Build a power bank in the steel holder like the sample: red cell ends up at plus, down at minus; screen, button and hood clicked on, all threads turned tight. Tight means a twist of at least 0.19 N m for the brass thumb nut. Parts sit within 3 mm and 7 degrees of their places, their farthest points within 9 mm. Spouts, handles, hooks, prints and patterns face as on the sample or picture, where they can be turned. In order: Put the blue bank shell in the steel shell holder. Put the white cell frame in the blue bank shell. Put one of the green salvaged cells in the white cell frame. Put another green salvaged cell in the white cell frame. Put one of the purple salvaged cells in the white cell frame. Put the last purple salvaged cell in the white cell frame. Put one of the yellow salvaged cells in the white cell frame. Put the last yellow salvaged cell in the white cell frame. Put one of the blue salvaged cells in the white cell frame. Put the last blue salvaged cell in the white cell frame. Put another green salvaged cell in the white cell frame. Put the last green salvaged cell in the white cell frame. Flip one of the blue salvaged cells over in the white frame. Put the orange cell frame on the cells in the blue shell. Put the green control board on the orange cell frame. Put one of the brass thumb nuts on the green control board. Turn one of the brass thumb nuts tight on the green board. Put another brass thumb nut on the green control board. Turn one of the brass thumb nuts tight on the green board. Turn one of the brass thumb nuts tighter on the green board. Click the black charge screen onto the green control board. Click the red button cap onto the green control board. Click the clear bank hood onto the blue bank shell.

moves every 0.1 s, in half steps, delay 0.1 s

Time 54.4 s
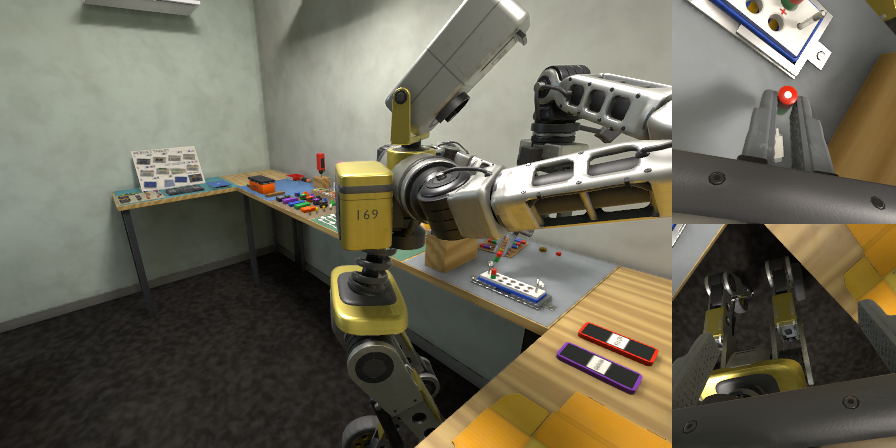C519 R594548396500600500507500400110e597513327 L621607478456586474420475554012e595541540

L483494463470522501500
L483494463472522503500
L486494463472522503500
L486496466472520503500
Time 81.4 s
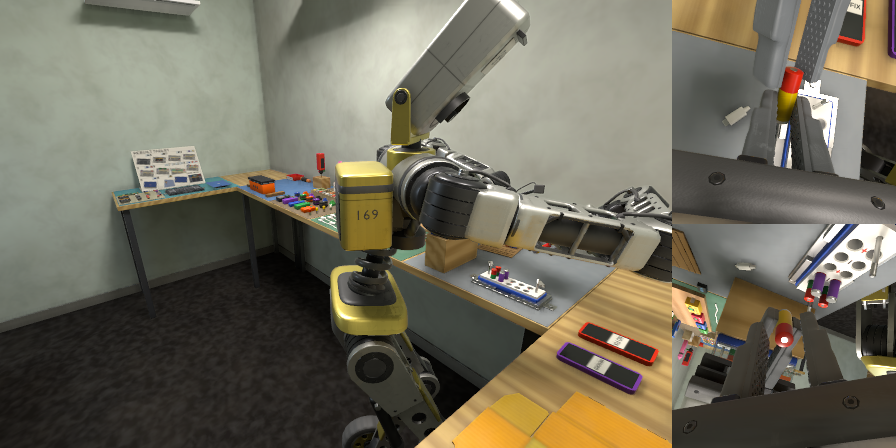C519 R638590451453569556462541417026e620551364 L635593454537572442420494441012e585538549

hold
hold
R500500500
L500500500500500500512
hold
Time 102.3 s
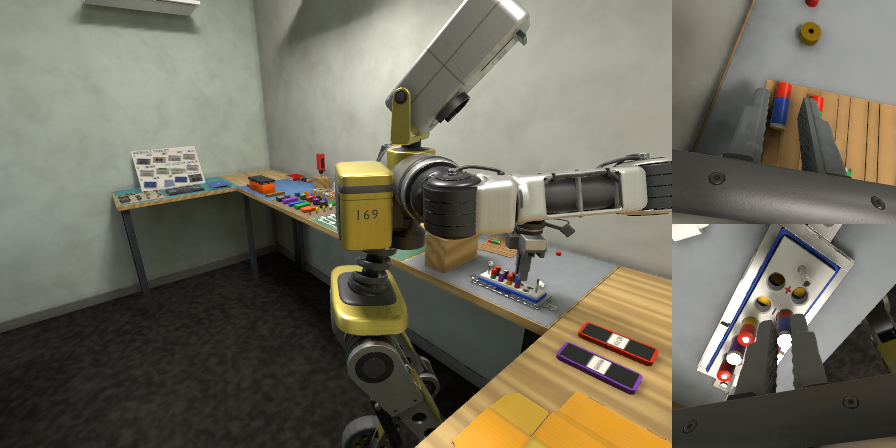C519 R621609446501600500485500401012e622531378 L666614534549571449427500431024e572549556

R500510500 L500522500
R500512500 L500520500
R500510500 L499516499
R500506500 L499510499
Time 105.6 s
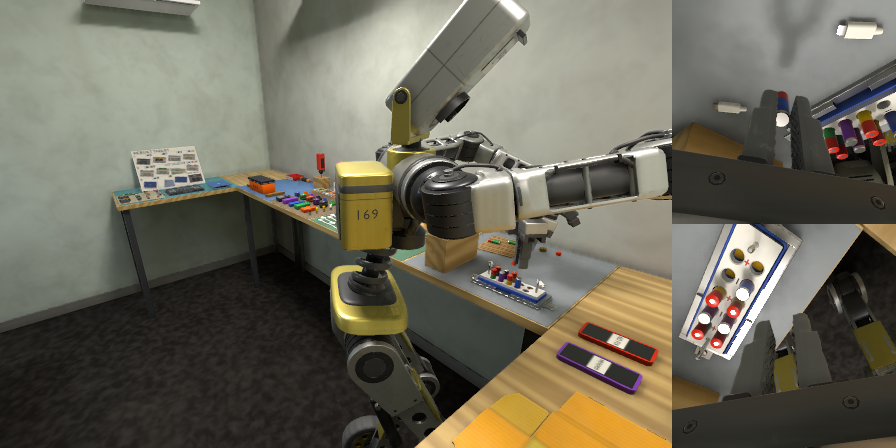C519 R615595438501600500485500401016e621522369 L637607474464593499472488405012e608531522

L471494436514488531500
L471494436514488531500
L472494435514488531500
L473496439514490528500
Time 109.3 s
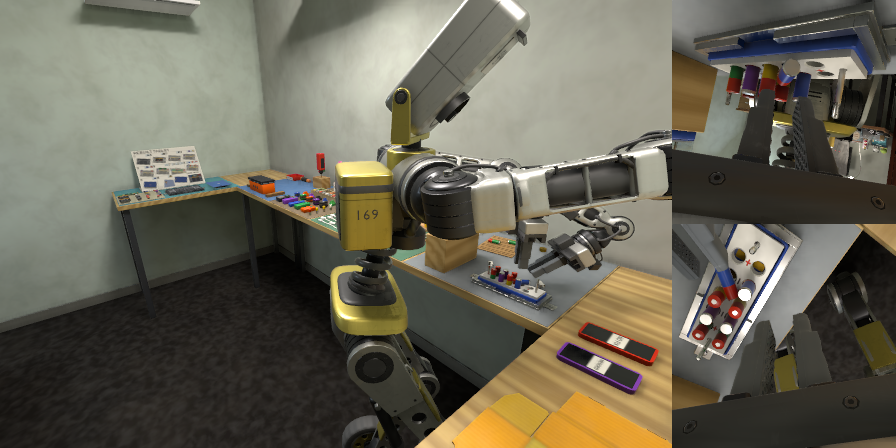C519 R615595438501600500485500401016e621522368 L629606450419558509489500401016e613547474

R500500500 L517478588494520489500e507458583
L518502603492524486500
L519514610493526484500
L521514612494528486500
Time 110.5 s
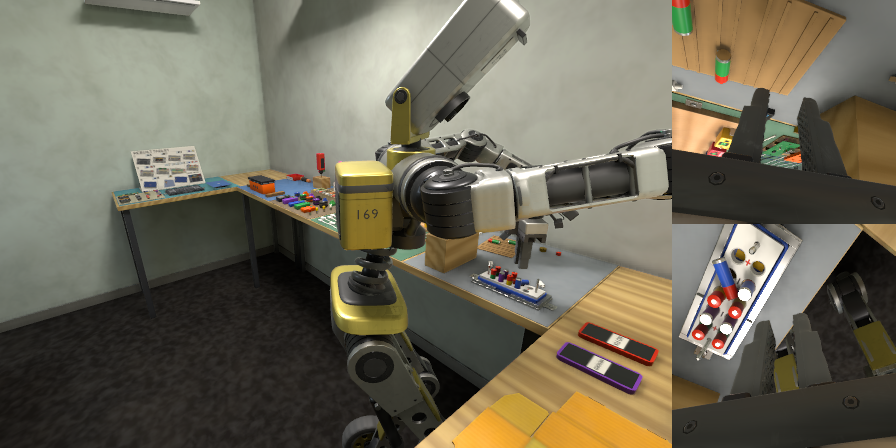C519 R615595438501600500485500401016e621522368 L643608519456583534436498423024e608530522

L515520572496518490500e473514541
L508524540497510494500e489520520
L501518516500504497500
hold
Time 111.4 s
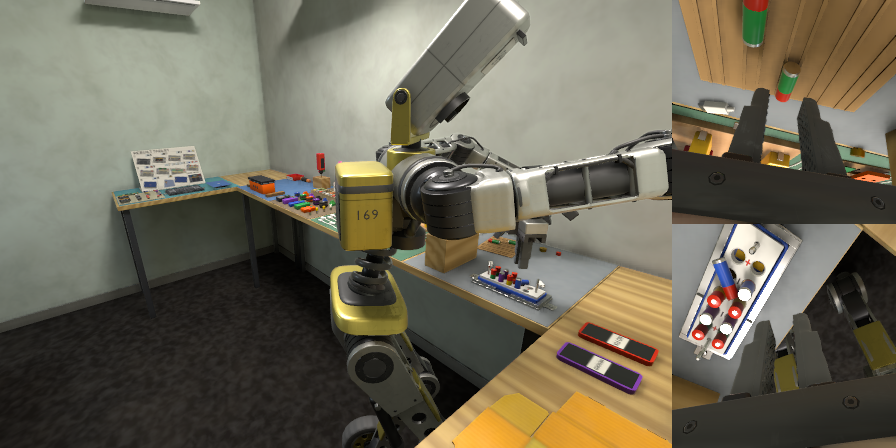C519 R615595438501600500485500401016e621522368 L645613533466587536428500431024e602534532

L499528499
L500524500
L500514500
hold
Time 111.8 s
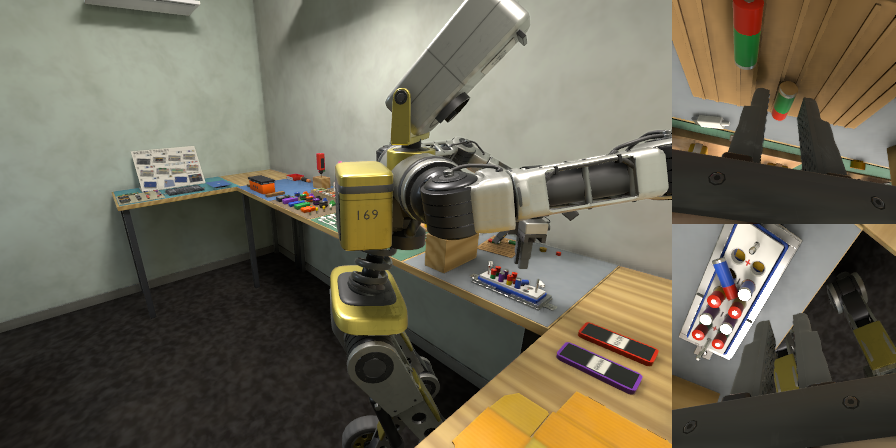C519 R615595438501600500485500401016e621522368 L645619533466587536428500431024e603537531

hold
L500500500500500500476
hold
hold
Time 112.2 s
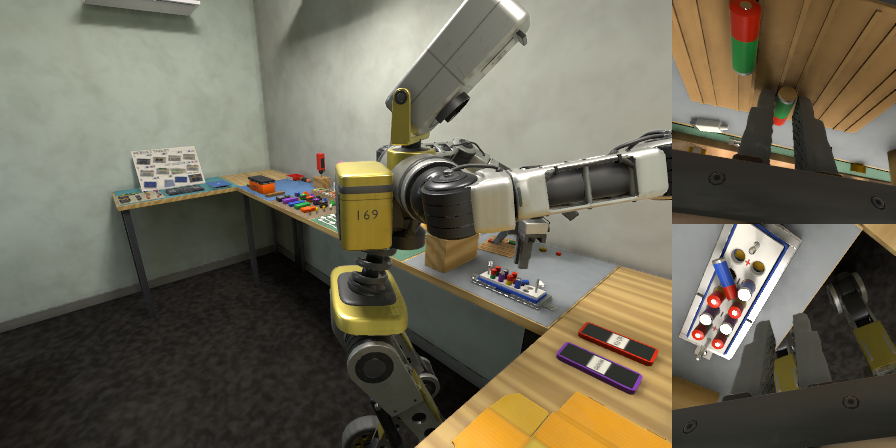C519 R615595438501600500485500401016e621522368 L645620533466587536428500431013e603538530

hold
R501500501500500497510 L500490500
R501498504503500492500 L501474499
R504496507506502483500 L499462484499494504500
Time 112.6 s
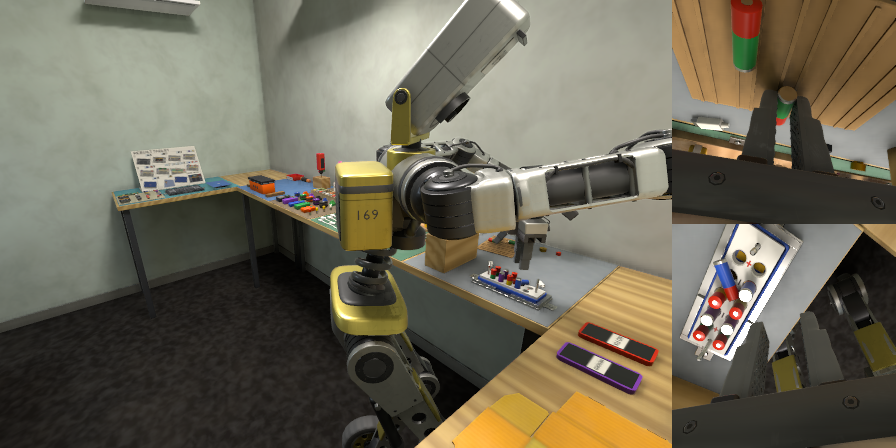C519 R615595438503600500485501401026e621522368 L645618533466587536428500431012e603537531

R508494511507502473500 L490454459496484510500
R510492516509502466500 L488458439496476513500
R510490518510504465500 L485470428494470514500
R511490517510504465500 L485478422493470518500
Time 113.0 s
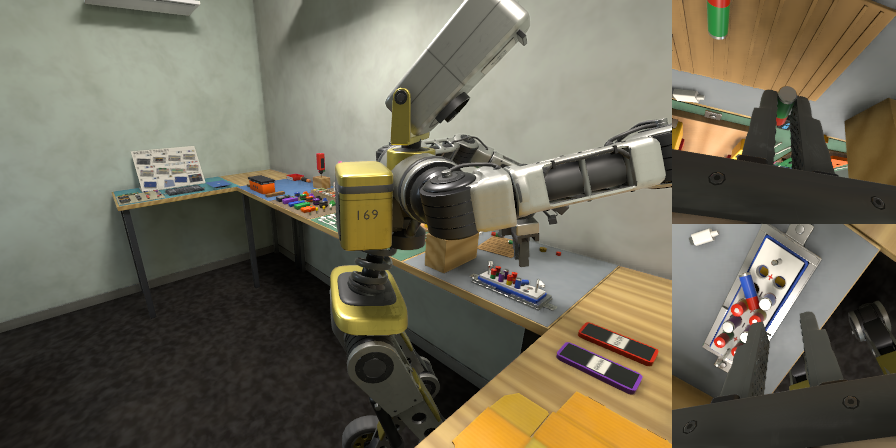C519 R616594441524597506484509402026e620518371 L643609523455585529438494422012e604534529

R510488516510502465500 L485482422493470518500
R510488516510502465500 L485482422494468517500
R510488516510502465500 L486480424493468516500
R508488517510502465500 L488480422493470516500
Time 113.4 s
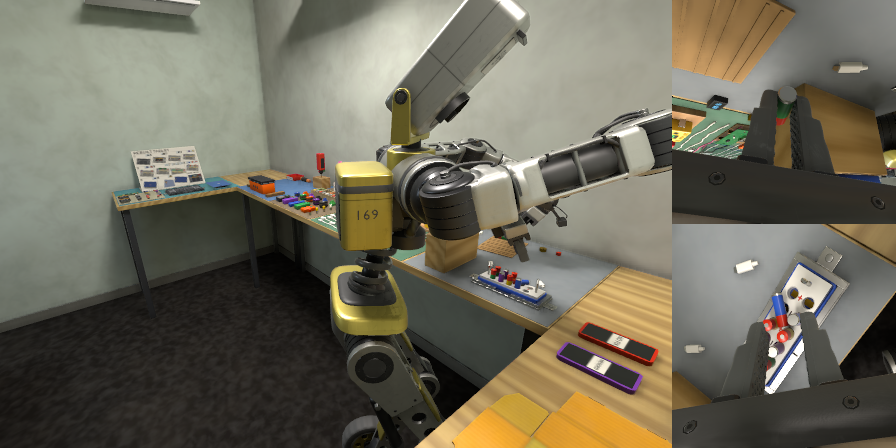C519 R619591444549586511486521403026e619515377 L640605505440579512460483410012e608537522

R507486516510504465500 L488480422493470516500
R508486514510504465500 L488480422494470517500
R508486514510502465500 L488480422493470518500
R507486516510502465500 L488480422491470517500
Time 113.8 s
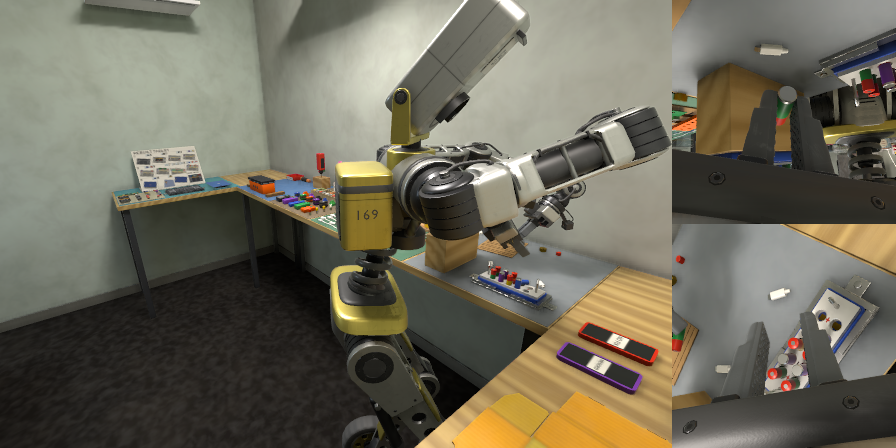C519 R621588448571569516491531405026e618514387 L637600488430571493484475404012e610539516

R507486516510504465500 L489478424493470516500e501502490
R504486513510502470500 L491478422493468516500
R503490508507500479500 L492478421493468516500
R501494504503500489500 L491480422494470517500
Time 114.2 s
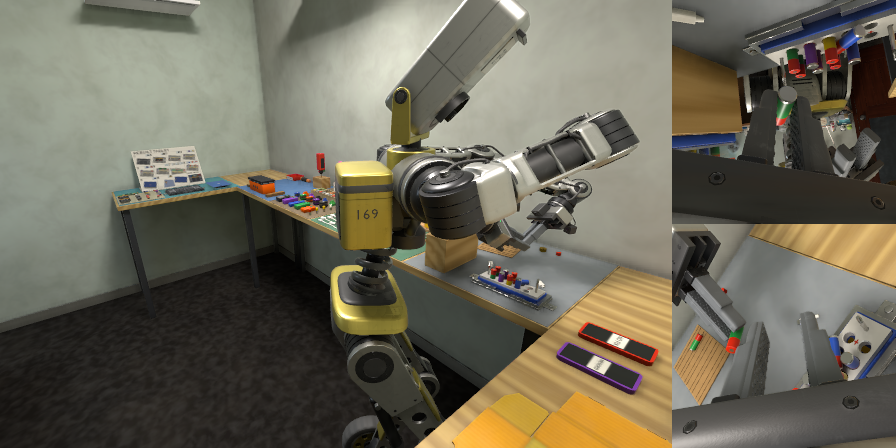C519 R622585451585549519498539408026e616515399 L634595471425561472510470405012e611541513

R501498501501502496500 L490480425494470517500
L492482435494474514500
L497486455494482508500
L497492475497490506500
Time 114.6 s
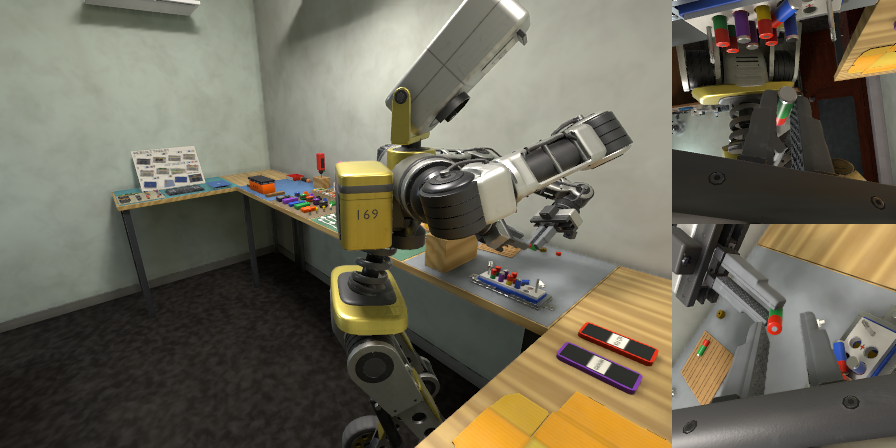C519 R622585451587545519499540408026e616516401 L632591456426551455532468411012e611543513

hold
hold
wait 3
L500502500
hold
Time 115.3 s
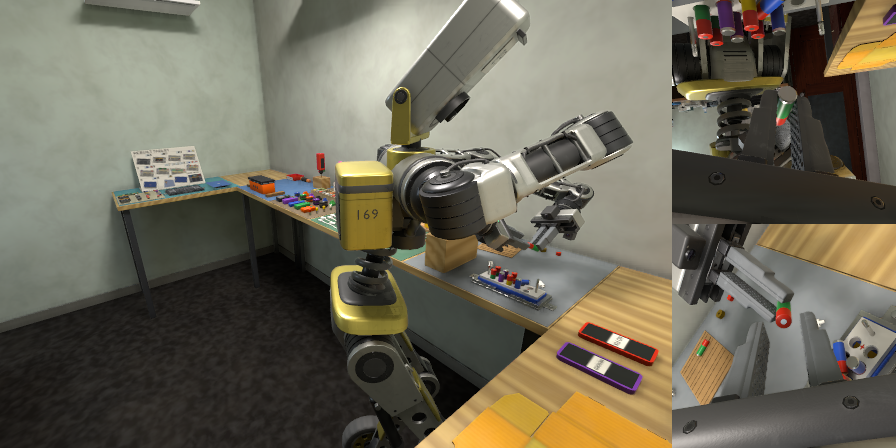C519 R622585451587546519499540408026e616516401 L632591454427549453536468412012e611544513

hold
hold
R513506504
R524514507
R527516507499500501500
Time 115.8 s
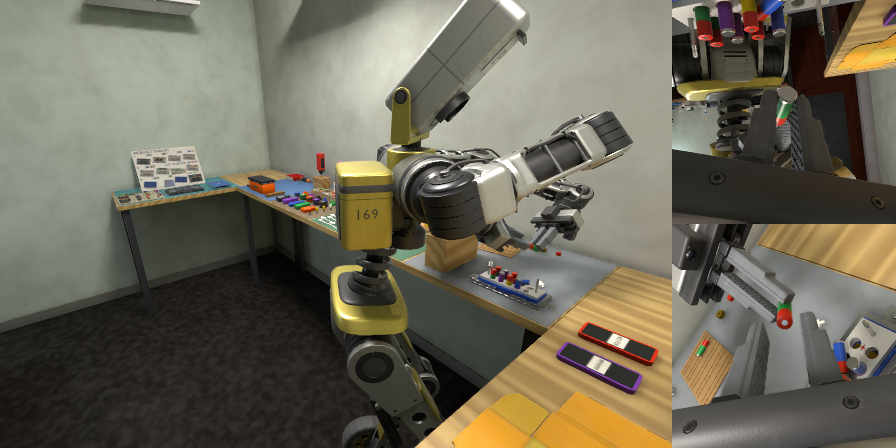C519 R623585451587546519499540408026e616516401 L632591454427549453536468412012e611544513

R524512504
R514506503
hold
hold
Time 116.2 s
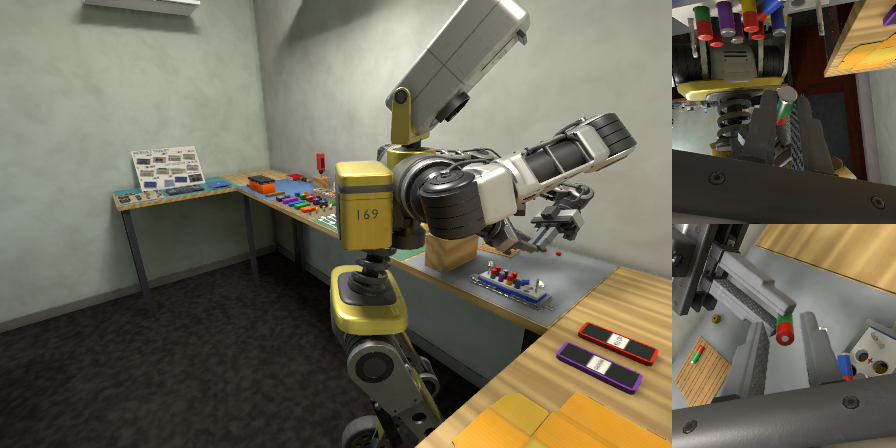C519 R628588452587546518499539408026e617517400 L632591454427549453535468412012e611544513

R499500499500500500474
hold
hold
R500500500
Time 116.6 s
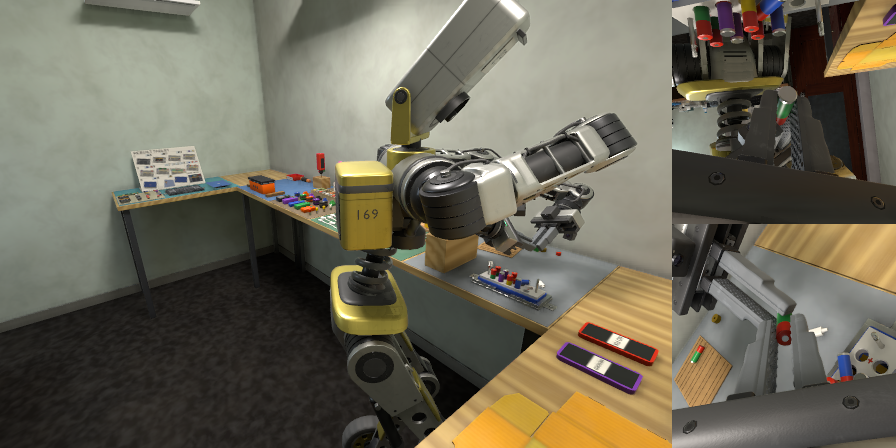C519 R628588452587546519499539408012e617517400 L632591454427549453536468412012e611544513

L500500500500500500512
hold
hold
hold
R497498500 L503500503
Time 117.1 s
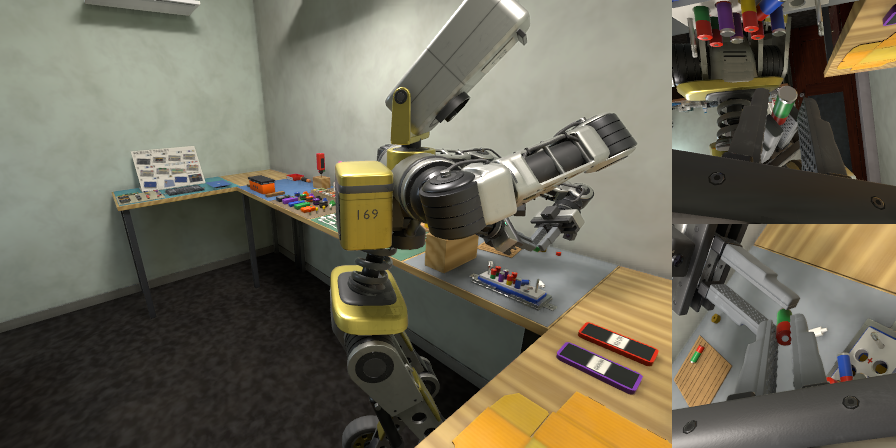C519 R628588452587546518499539408012e617517400 L632591454427549453536468412024e611544513

R486494497499500501500 L516500507
R473490493497500506500 L528502517500502497500
R479500490496498518500 L532508538501510487500
R492514489491496531500 L528516560502518479500
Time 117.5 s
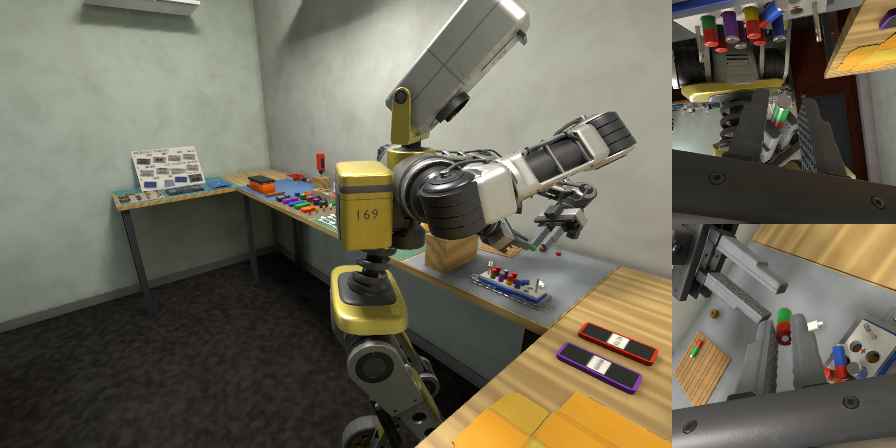C519 R624587451585550518498538407012e616516400 L636591457427551454533467412024e612544511

R499522487490496535500 L522520568502522473500
R501524487491498537500 L517520568503524472500
R503524489490498538500 L517520568503524472500
R503522489490496538500 L517520568503524472500
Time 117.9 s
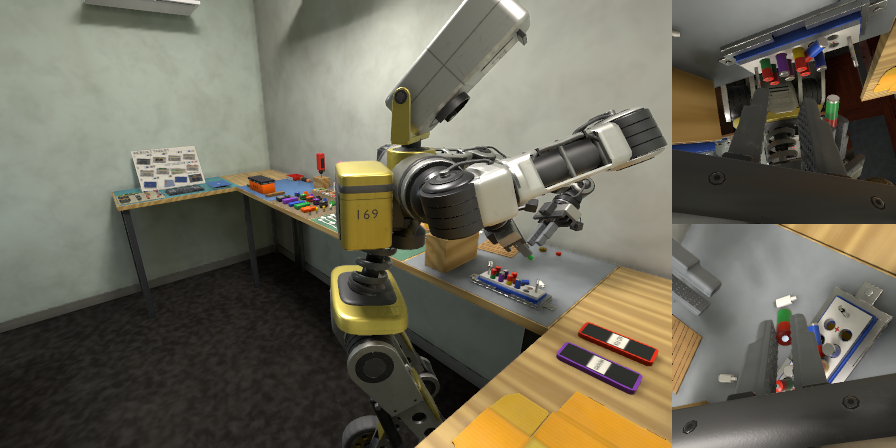C519 R624591449568572516490530405012e618515389 L641595471432565466511464407024e612542512

R503522489488496537500 L515520567503524472500e491478528
R500522489488498537500 L517520568503524472500e490480530
R500522489490498538500e502506482 L517520568503522472500e486482534
R501520487491496537500e504516470 L518520567503522472500
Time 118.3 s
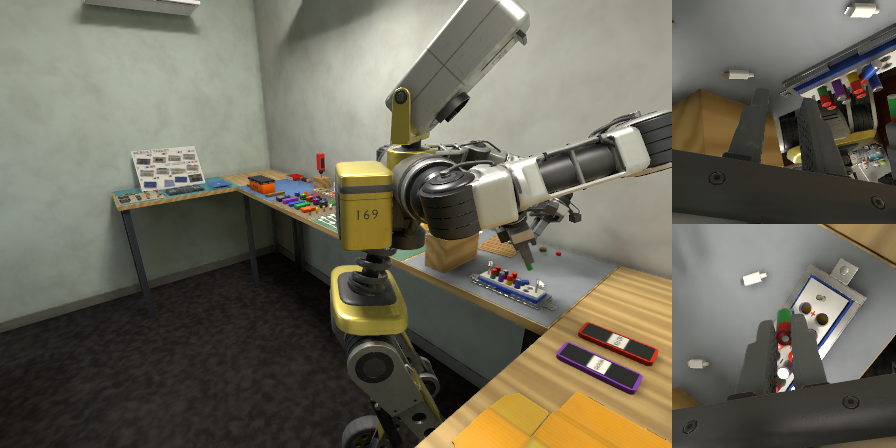C519 R624596446544589510485519403012e620515380 L645600486443579479487466407024e610538518

R501520487490496535500 L517518565503524472500
R500520486488496537500 L518518564502524473500
R500518489490496535500 L519516565502524473500
R499522487491498534500 L518520567503524472500
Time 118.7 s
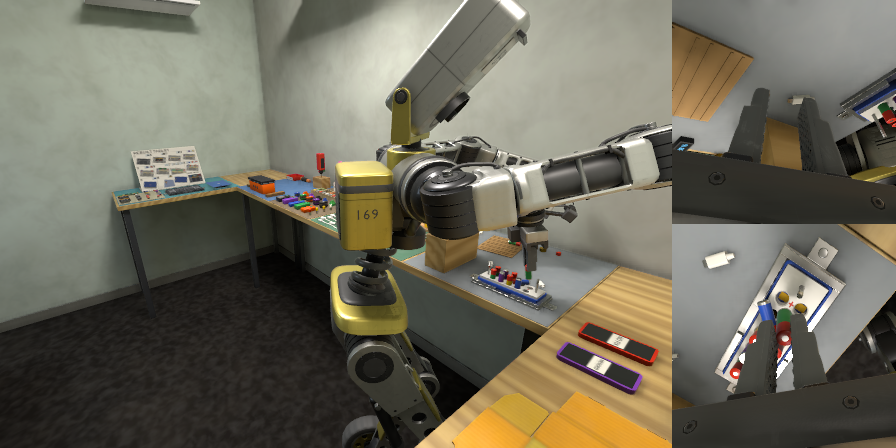C519 R624601443517598505484507401012e621520374 L649604501458590489463472411024e606535526

R500524489491498525500 L519518565503522472500
R500526494494498517500 L519516565503522472500
R499518499 L521516564503524472500
L521516564503524472500
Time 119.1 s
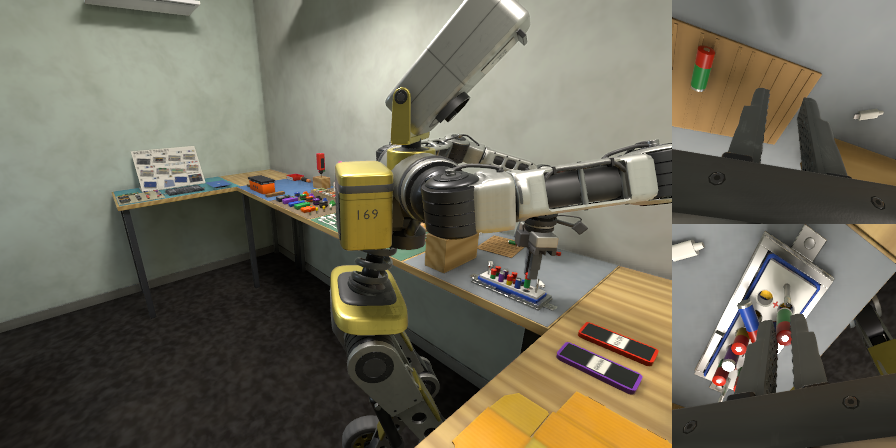C519 R624606442500600500485500401012e622526374 L653608515477597496443484419024e600534535

L519516562502522473500e466494534
L517518559502522473500
L512522544502516482500
L507526524501508490500
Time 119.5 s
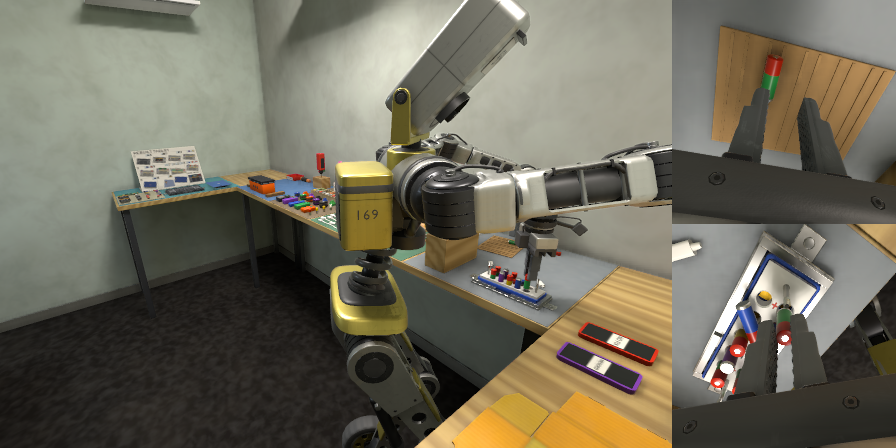C519 R624606442500600500485500401012e622527374 L657612528497600500429498430024e593534542

L504518510
hold
hold
hold
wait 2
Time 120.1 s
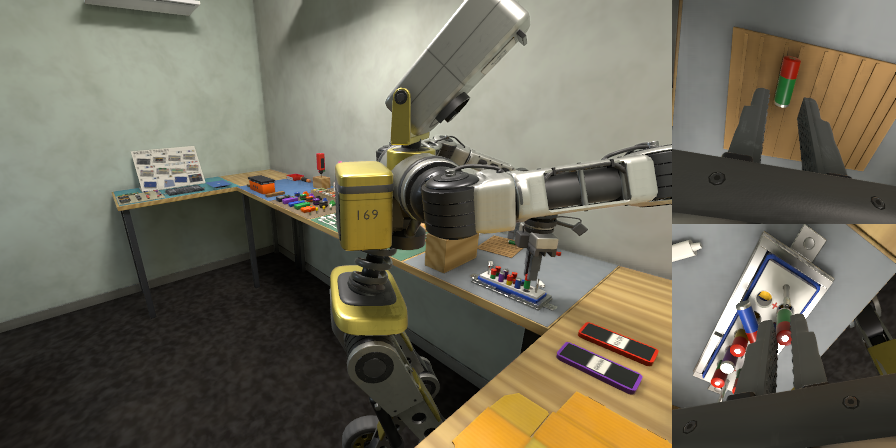C519 R624606442500600500485500401012e622526374 L658615530500600500427500432024e592536544

L501498499
hold
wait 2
R501506499
R501512499
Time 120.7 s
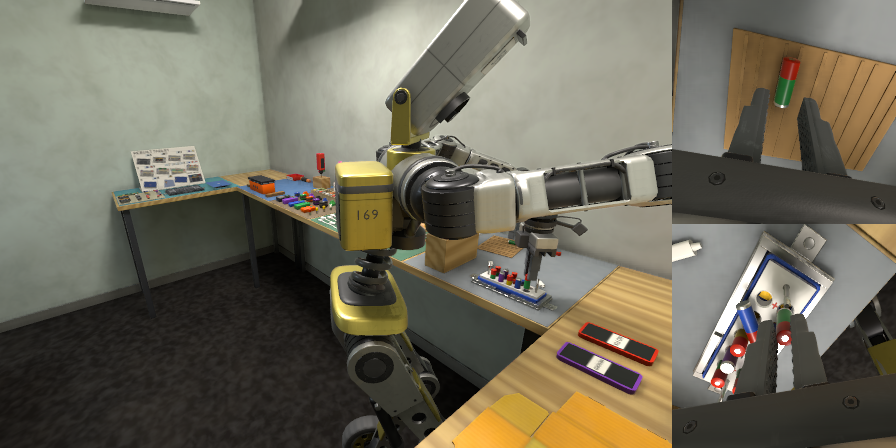C519 R624606442500600500485500401012e622526374 L658614530500600500427500432024e592535543

R501514499
R500510500
hold
hold
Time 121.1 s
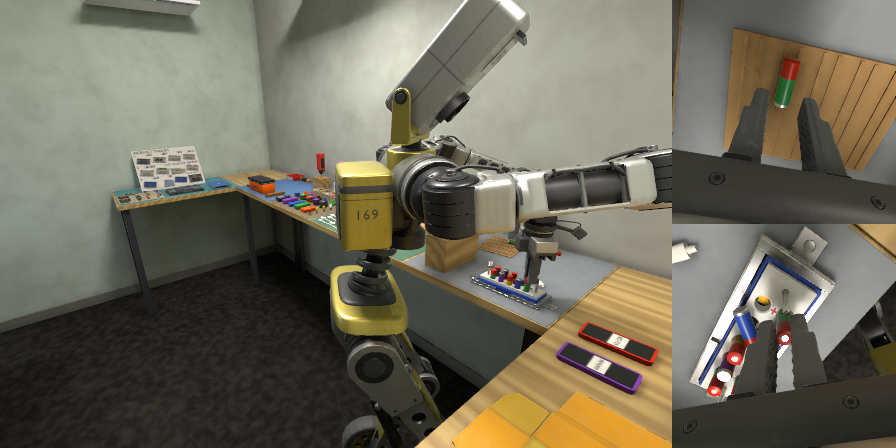C519 R624609441500600500485500401012e622528374 L658614530500600500427500432024e592535543

hold
R500506500 L500514500
R500510500 L499528499499498499500
R500512500499500501500 L500530500
R500510500 L499524501500498500500
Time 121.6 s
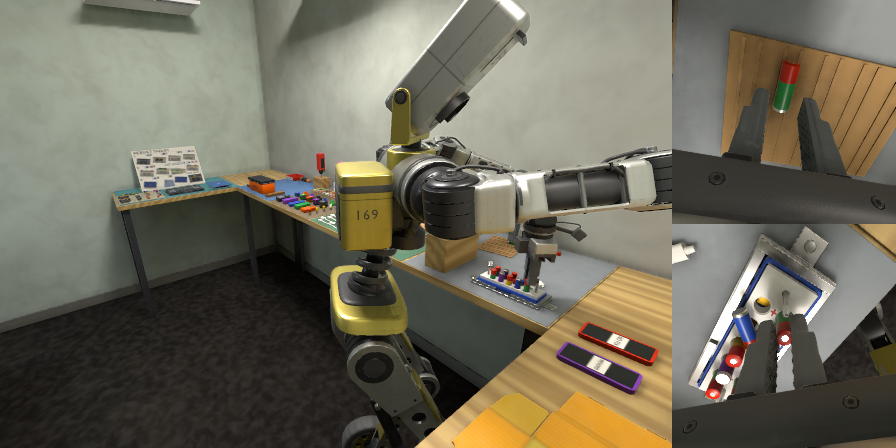C519 R624610441500600500485500401012e622529374 L658617530500600500427500431024e592537543

R500508500 L500514500
hold
hold
R500502500500500500510 L500500500500500500476
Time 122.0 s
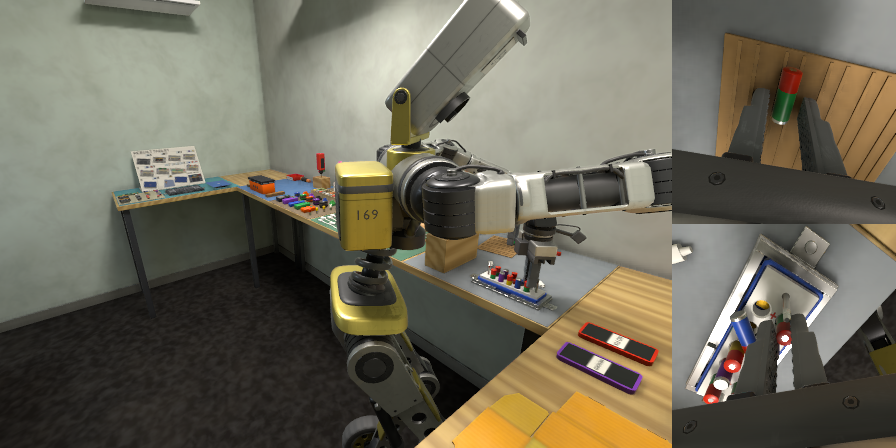C519 R624611441500600500485499401012e622530375 L658621530500600500428500431024e593539543

R500502500500500500504
hold
hold
R500496500
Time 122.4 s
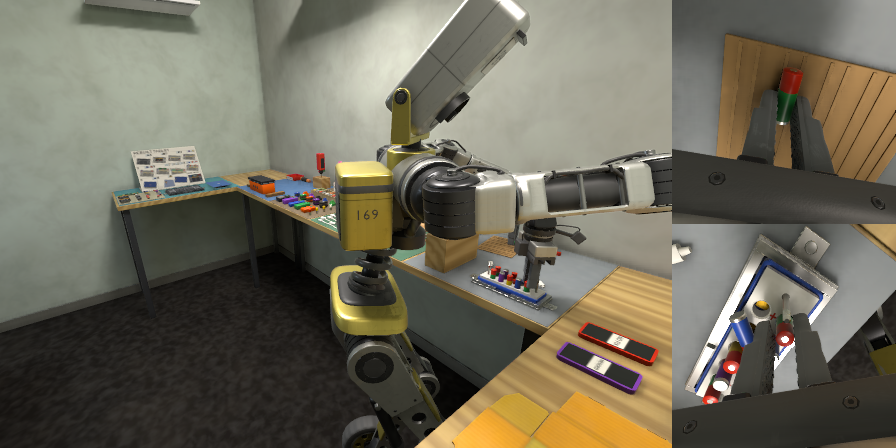C519 R624611441500600499485499401016e622530375 L658621530500600500428500431012e593539543

R500480500
R503462500503502503510 L500496500
R510450501511504511500 L500480500
R518446504518508521500 L499462493500500497500
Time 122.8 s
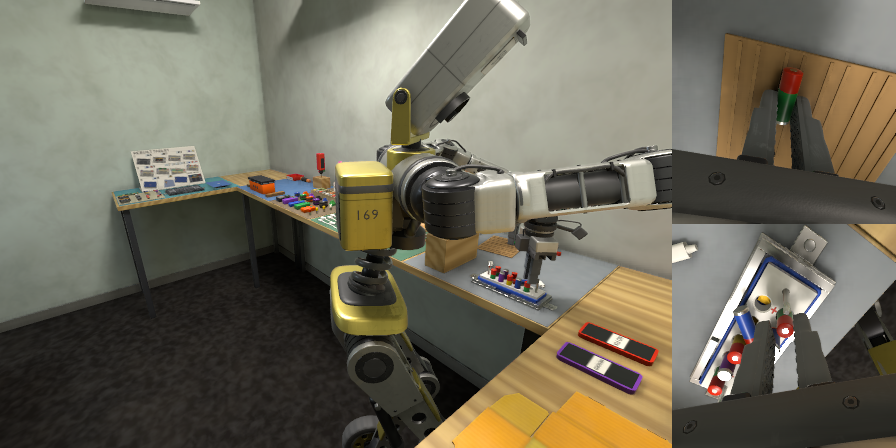C519 R625607442499600500485500401018e622528374 L658621530500600500428500431012e593538543

R523454506521510527500 L496450465493502487500
R524464507522510528500 L493444433486506480500
R524468507522510528500 L489450412480506474500
R525468506522510528500 L489458404479506470500
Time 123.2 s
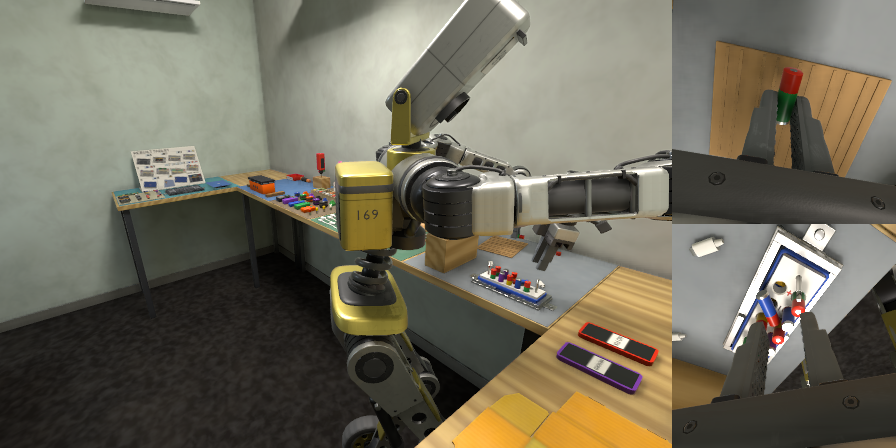C519 R629597443481597516477512403026e621530365 L657610523508599495427503432012e587534547

R524470507525512528500 L489460401479508470500e467490521
R524468507524512527500 L488460400479508470500e477492514
R525468506522510528500 L486462401479508470500e479496513
R527466507522510528500 L486460401476508470500
